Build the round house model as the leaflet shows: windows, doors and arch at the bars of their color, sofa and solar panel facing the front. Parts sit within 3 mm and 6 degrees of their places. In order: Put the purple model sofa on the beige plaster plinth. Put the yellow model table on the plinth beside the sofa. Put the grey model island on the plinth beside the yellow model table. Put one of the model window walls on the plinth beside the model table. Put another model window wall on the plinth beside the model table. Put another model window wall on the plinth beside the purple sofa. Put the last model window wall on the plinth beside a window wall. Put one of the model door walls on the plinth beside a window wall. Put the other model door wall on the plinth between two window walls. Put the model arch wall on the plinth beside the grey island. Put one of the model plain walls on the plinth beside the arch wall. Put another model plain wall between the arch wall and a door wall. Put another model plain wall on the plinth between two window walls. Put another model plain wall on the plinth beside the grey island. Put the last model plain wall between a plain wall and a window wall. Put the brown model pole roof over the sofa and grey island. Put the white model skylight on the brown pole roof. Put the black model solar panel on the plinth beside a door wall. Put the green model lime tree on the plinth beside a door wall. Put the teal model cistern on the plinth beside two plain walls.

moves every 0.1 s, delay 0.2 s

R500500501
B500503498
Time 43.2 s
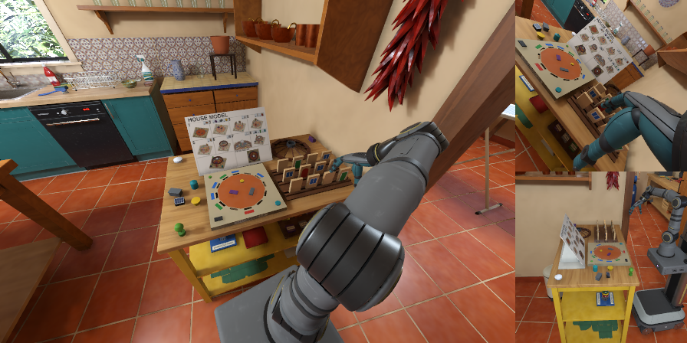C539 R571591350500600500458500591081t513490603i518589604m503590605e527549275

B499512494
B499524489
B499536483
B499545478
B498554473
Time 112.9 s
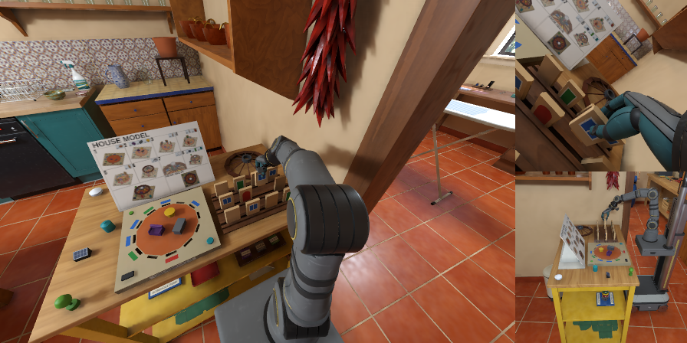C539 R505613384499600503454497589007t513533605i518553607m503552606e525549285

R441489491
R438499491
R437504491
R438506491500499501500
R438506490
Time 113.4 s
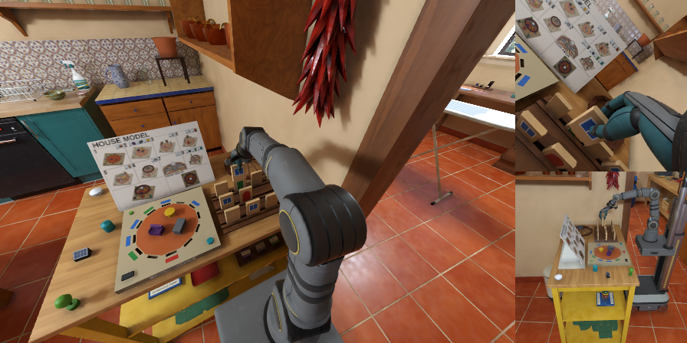C539 R479607380500600502454498589007t513533605i518553607m503552606e522549285

R438506490
R437506490
R437506491
R438506491
R438506491
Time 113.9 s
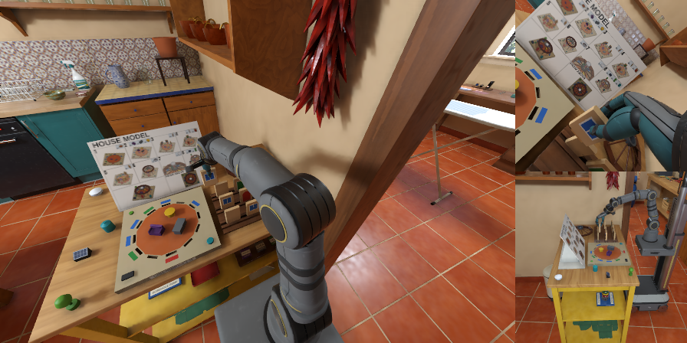C539 R451610376499600502453498588007t513533605i518553607m503552606e515552293

R438506490
R438508490
R440510491
R442517491
R446524492500499501500
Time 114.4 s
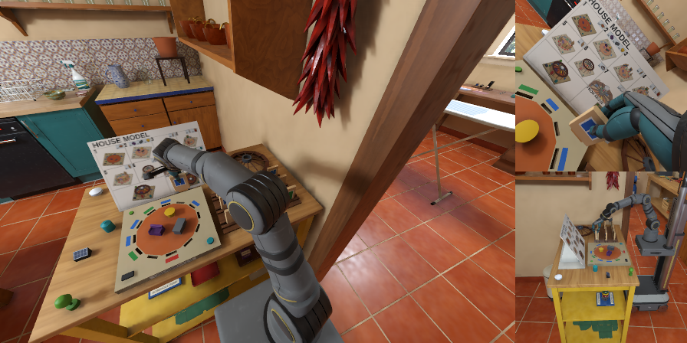C539 R425613372499600502453498588007t513533605i518553607m503552606e503558300

R459533494
R475537496
R489531498
R497520499
R500509500
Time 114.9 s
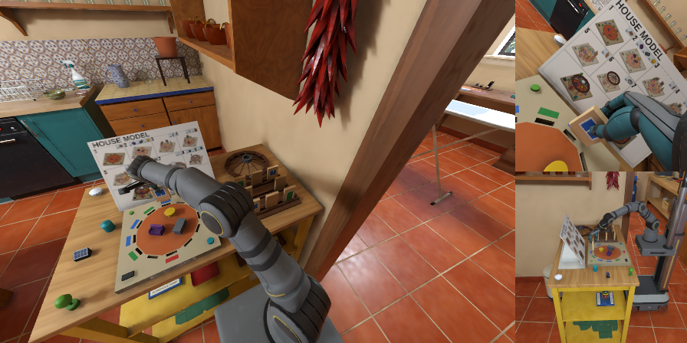C539 R406626369499600502453498588007t513533605i518553607m503552606e488570305

hold
hold
hold
R501499501
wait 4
R502499500
hold
hold
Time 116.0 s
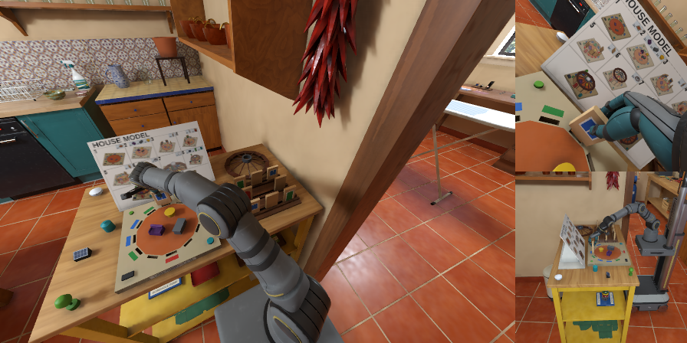C539 R405630369499600502452497588007t513533605i518553607m503552606e487571306

R501499501
hold
hold
R502499499501498500500
R502499498502496501500
R502500498502496501500
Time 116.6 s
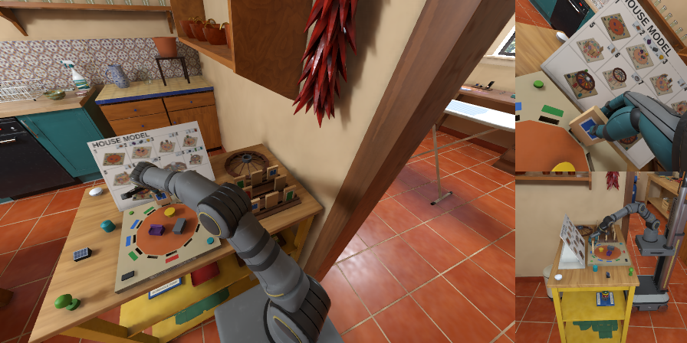C539 R405629369499600502452497588007t513533605i518553607m503552606e487570305

R501500500502497501500
R501502500501498501500
R501505501
R501508500
R501509501
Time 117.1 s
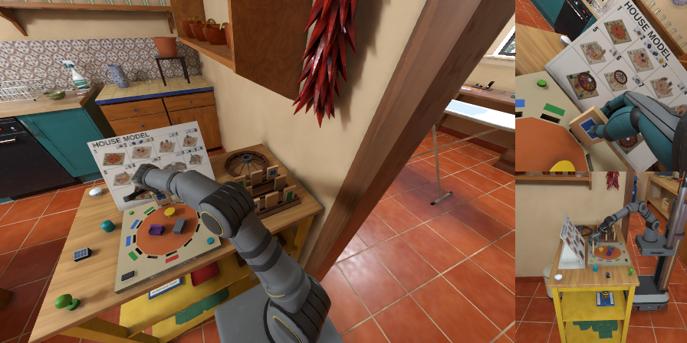C539 R406630369497600505448494585007t513533605i518553607m503552606e488569305

R501507500
hold
hold
hold
hold
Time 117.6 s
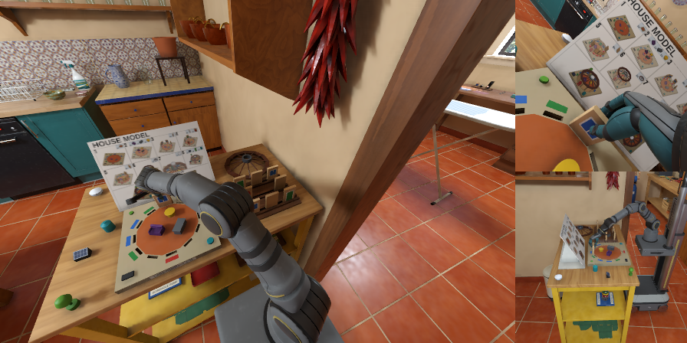C539 R406633369497600505448494585007t513533605i518553607m503552606e488569305

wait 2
Rt499502499i500497499m500497499
Rt500499500i500499500m500499500
Ri500501500m500501500
R501498501t500499500i500502500m500502500
R500491501t500499500i500503500m500503500
R501483500t500498500i500504500m500503500
R502476500t500491499i500506499m500508499
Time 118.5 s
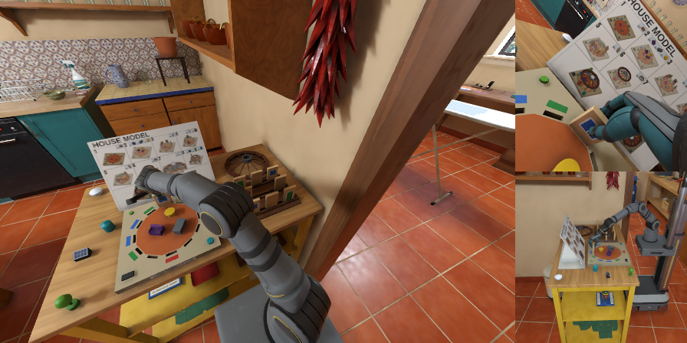C539 R406633369497600505448494585011t513531605i519554607m503553606e488569305

R506473500t500489499i499506499m500508499
R521475501i499503499m501505499
R539479500499501500500i499500500m501500500
R554487500499502499500i500499500
R561495500499503499500i500499500
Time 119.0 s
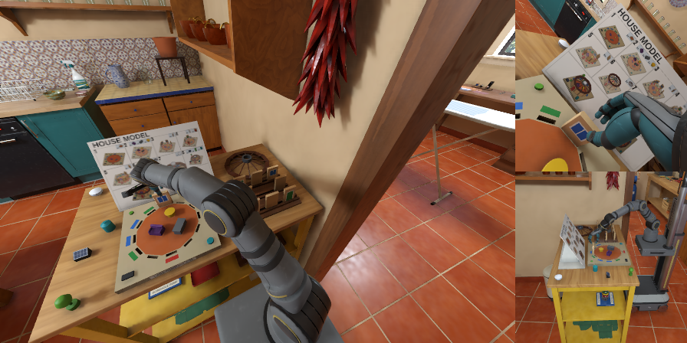C539 R408624368497600505448494585028t513521604i518561606m503561605e491566304

R563500500499503499500
R564502499
R563502499499502499500
R563502499499503499500
R563502500
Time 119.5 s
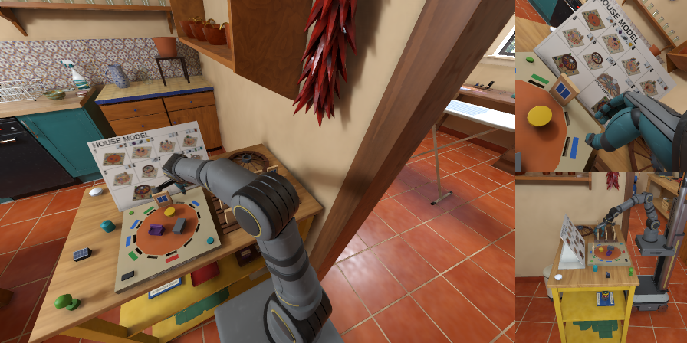C539 R434621368498600504451495587028t513519604i518560606m504559605e508554295

R563502500499502499500
R558502500499502499500
R550501500499502499500
R535501500
R521500500499501500500
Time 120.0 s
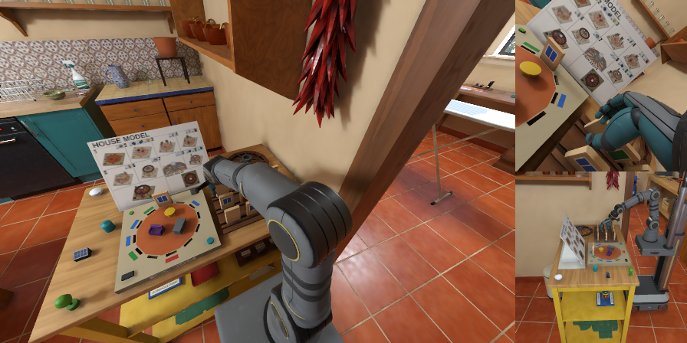C539 R462622367498600503454496589028t513519604i518560606m504559605e520549284

R510500501
R504500501
hold
hold
hold
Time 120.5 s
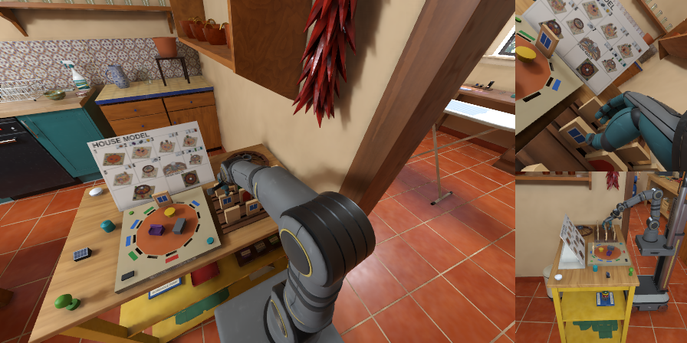C539 R472622367498600502455497589028t513519604i518560606m504559605e523549280

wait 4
R500500501
hold
hold
R500508500
R500516500500499499500
R500525501
R500528501500499500500
R500524501
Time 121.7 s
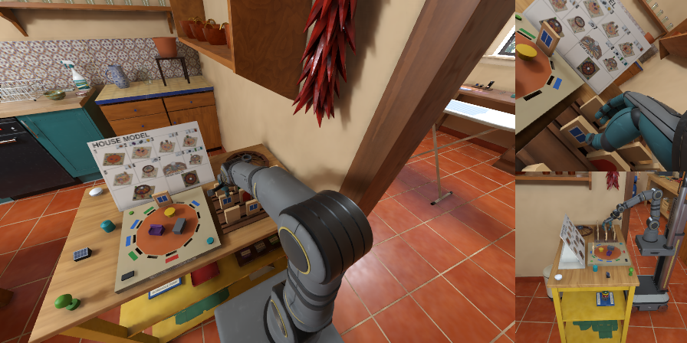C539 R472625367499600502455497589028t513519604i518560606m504559605e522549281

R500516500
R500508500
hold
hold
hold
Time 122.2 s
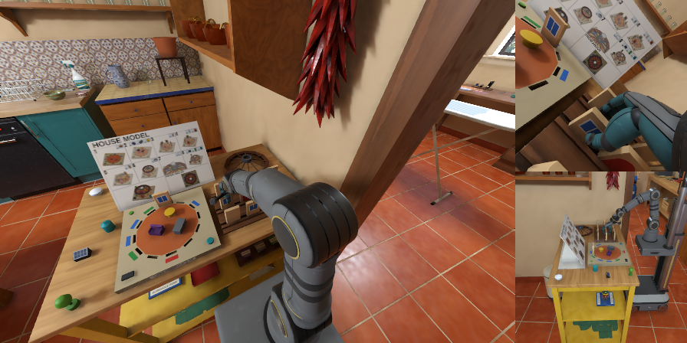C539 R472634367499600502454497589028t513519604i518560606m504559605e521549285

Rt500506501i501496501m499496501
hold
Rt500507500i501496500m500495500
Rt501509499i500493499m500494499
Rt501509499i500493499m500493498
Rt501509499m500494498
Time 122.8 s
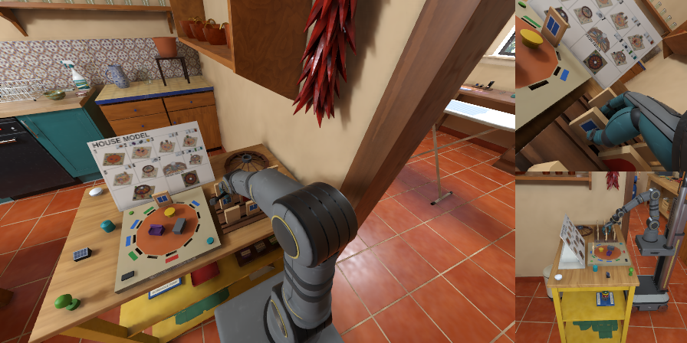C539 R472634367499600502454497589018t513525605i519556606m503555606e521549285

Rt501509499i499494499m501494499
Rt500510498i499493498m501494498
Rt500513496
hold
Rt499514496
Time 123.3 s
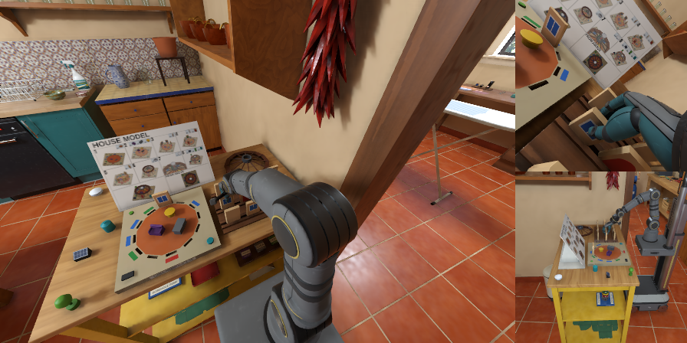C539 R472634367499600503454497589008t514530605i518551606m504550605e521549285

Rt498514496
Rt498514495
R501499501
R501492501
R500483501
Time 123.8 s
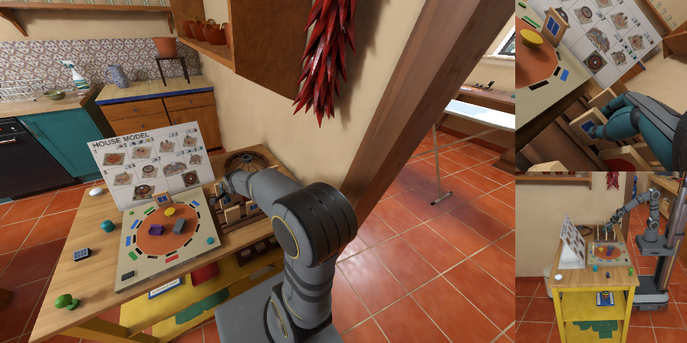C539 R472634367499600502454497589007t513531605i518551606m504551605e521549285

R497476501500502500500
R492476500500506500500
R484483500500512500500
R477491500500518500500
R473498501500521500500
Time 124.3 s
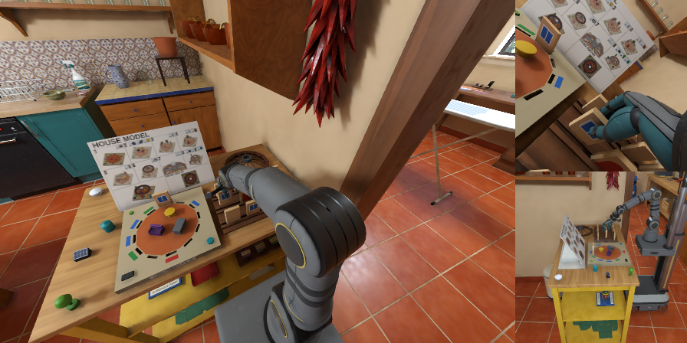C539 R469626367499600502460497592007t512531605i518551606m504551606e521549282

R471500501500523500500
R471501501500523500500
R471501501501523500500
R471502500501523500500
R471502500501523501500
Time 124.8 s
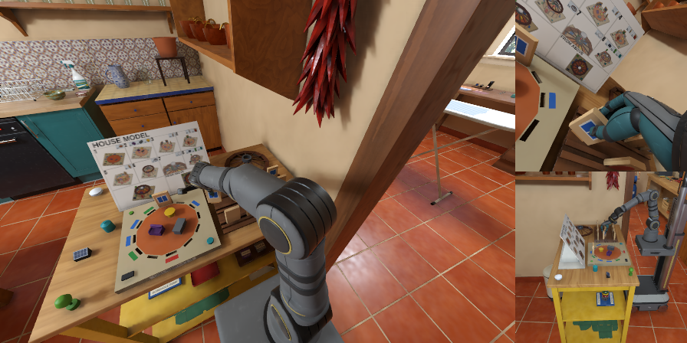C539 R458625367500600502490498599007t512532605i518551606m504551606e516550288

R471502500500523501500
R471502500500523501500
R471502500500523500500
R472503500500522500500
R474505500500520500500
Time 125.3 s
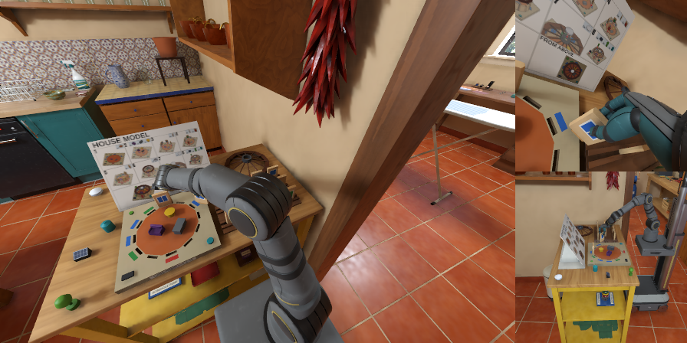C539 R445626367501600502526498597007t512532605i518551606m504551606e504556297

R477506500500518500500
R484507500500512500500
R491507501500507500500
hold
R500501501500501501500
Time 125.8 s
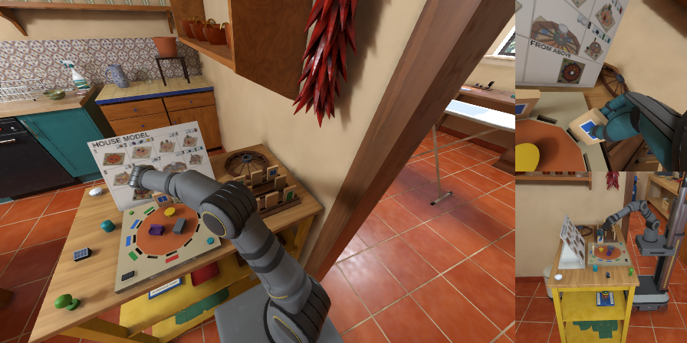C539 R434629367502600502551498586007t512532605i518551606m504551606e490567303

hold
hold
R501500500
hold
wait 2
R500500501500502500500
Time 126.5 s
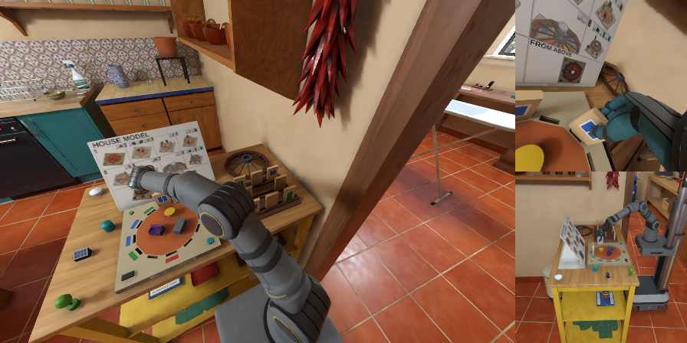C539 R434630367501600502553498585007t512532605i518551606m504551606e489568304

R500500500499504500500
R500503500
R501506500
R501508501
R501509501
R501507500
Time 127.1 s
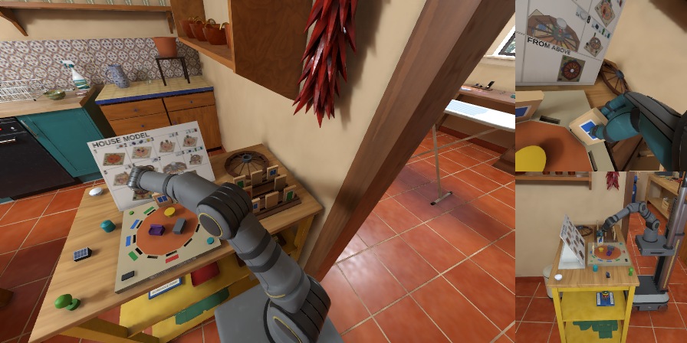C539 R433631367501600501555498583007t512532605i518551606m504551606e487569304

Re501502504
hold
hold
hold
hold
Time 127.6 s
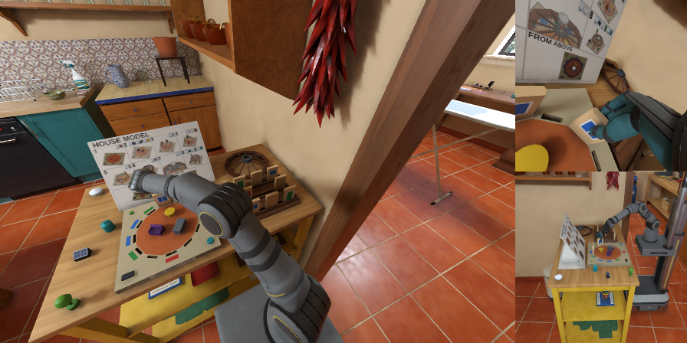C539 R433633367501600501555498583007t512532605i518551606m504551606e488570305

hold
Rt499503499i500497499m500497499
Rt500499500i500499500m500499500
Ri500501500m500501500
R500499501t500499500i500502500m500502500
R500492501t500499500i500503500m500503500
R501484501t500498500i500503500m500503500
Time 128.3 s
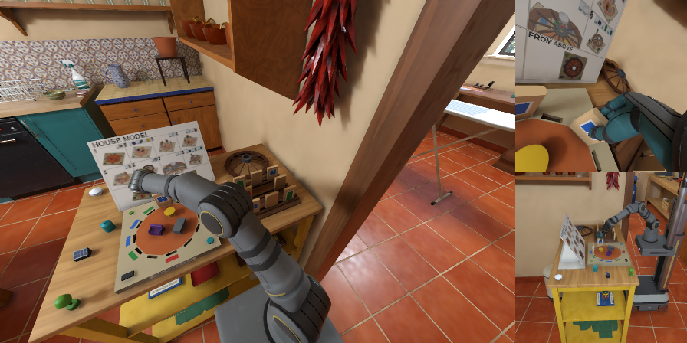C539 R433633367501600501555498583010t512529605i518552606m503552606e488570305

R502477500t500491500i500507500m500508500
R505474500500498500500t500490499
R516474499500493500500i499504499m500504499
R529478498500487500500
R540486496501482500500m500499500
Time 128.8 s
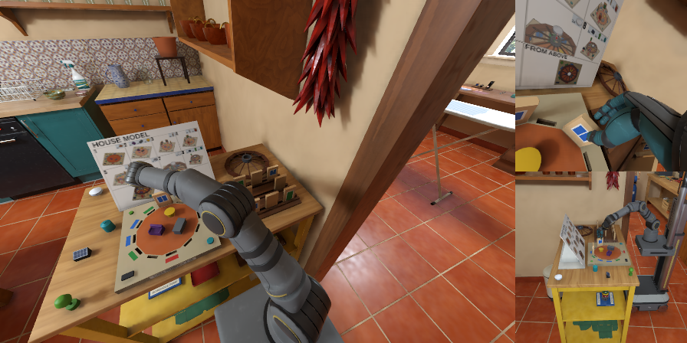C539 R435624367501600501553499585027t512521605i518559606m503560606e491566304

R545493495500479500500
R547499494500479500500
R548501495500479500500
R548502495500479499500
R548502495500479499500
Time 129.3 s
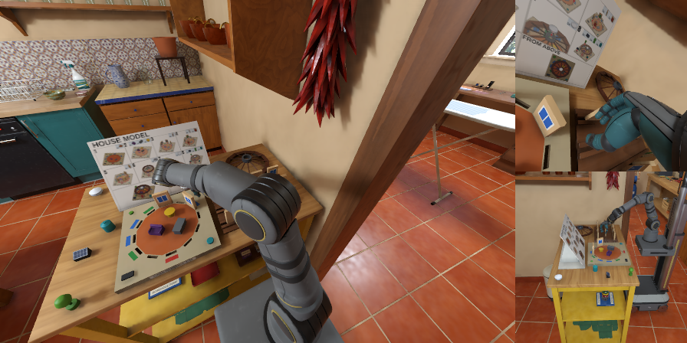C539 R454621364500600502525498597028t512519604i517560605m503559605e510552291

R547501495500479500500
R547501495500479500500t501500500
R547502495499478500500
R547502495500478499500
R546502496500479500500
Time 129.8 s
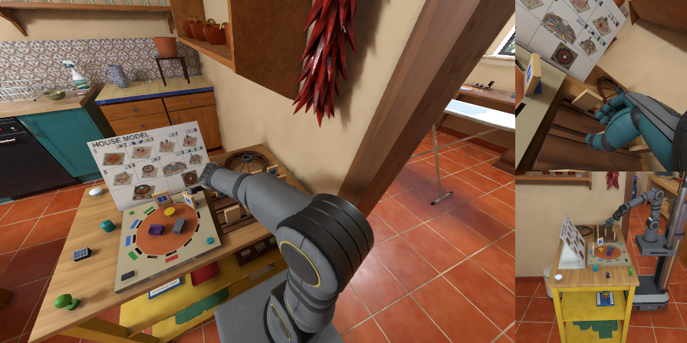C539 R473621362500600503495497600028t512519604i517560605m503559605e522549278

R546501496500479500500
R542501496500480500500
R536501497500483499500
R525501498500488499500
R515501499500492499500
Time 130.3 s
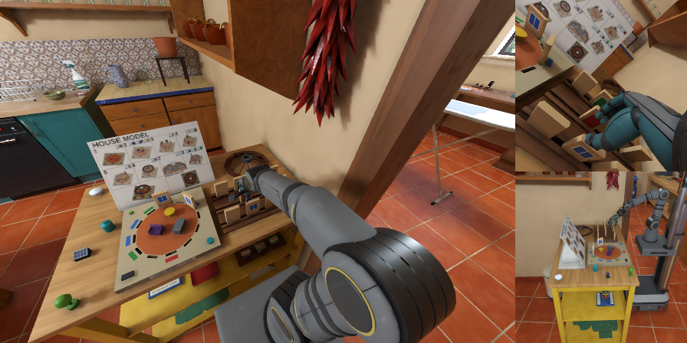C539 R493622360498600503463497593028t513519604i517560605m503559605e534549267

R507500500
hold
hold
hold
hold
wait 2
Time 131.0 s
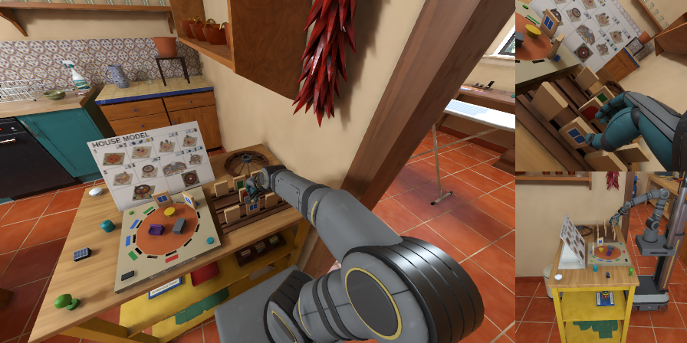C539 R499622359499600503455497589028t513519604i517560605m503559605e539551266

R500508501
R501516501499500500500
R501525501
R500528501
R500524501
R500516500
R500508501
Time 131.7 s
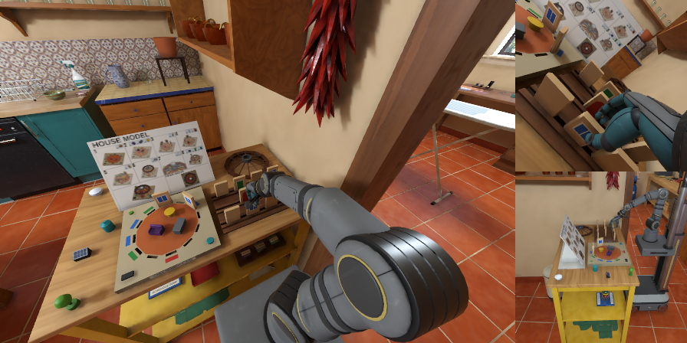C539 R499631359499600502455498589028t513519604i517560605m503559605e537550271

R500503500
hold
hold
hold
Rt500505500i500496500m500495500
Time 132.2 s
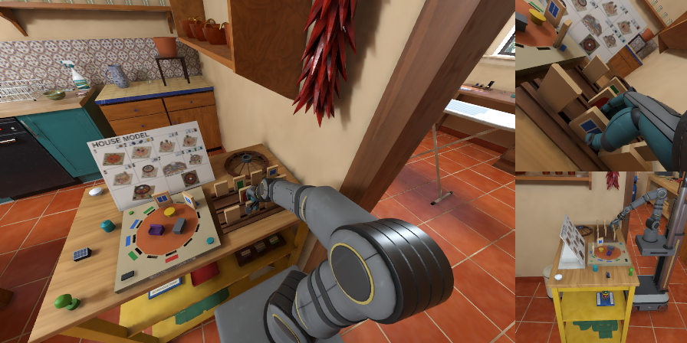C539 R499634359499600502455497589028t513519604i517560605m503559605e537550272

Rt500507500i501496500
R500500501t500507501m500495500
Rt500507500i501496500m500494499
Rt501508500i500496500m500494499
Rt501509499i500496500m500494499
Rt501508499i500496500m500494499
